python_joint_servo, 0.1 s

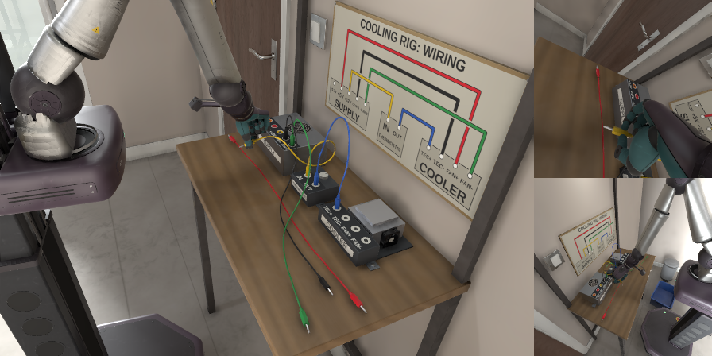R joints -3 40 12 121 -53 -19 -2, 468 169 104, 18 -9 -98, 45 89 0, 0, tips 17 35 106, 19 56 108, 6 45 63, -10 43 56, -22 42 51. Torso joints 816. Base. Camera 269 -743 660, 20 79 -58, 97 -25 0
arm.servo_j([-0.055, 0.706, 0.202, 2.107, -0.918, -0.338, -0.032])
arm.gripper.move(0.000)
arm.move_thumb(0.017, 0.035, 0.106)
arm.move_index(0.019, 0.056, 0.108)
arm.move_middle(0.006, 0.045, 0.063)
arm.move_ring(-0.010, 0.043, 0.056)
arm.move_little(-0.022, 0.042, 0.051)
torso.move(0.816)
base.move(0.000, 0.000, 0.000)

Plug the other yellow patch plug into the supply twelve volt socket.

arm.servo_j([-0.379, 0.629, -0.042, 2.133, -0.543, -0.413, -0.299])
arm.move_thumb(0.020, 0.053, 0.096)
arm.move_index(0.022, 0.039, 0.097)
arm.move_middle(0.007, 0.045, 0.062)
arm.move_little(-0.022, 0.042, 0.050)
